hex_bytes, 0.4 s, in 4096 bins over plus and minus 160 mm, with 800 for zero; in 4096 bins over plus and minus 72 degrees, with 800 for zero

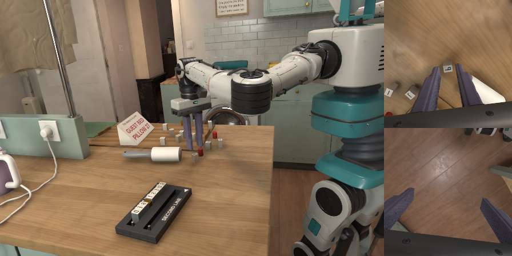R 699 259 1364, 0 100 0, -89 0 -46, 128. L -20 363 845, 0 100 0, -83 0 -56, 30. Base. Camera 433, -3 34 94, 100 8 0

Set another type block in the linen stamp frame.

8008008008008008000008097F48C07FE8017F0C44800800800
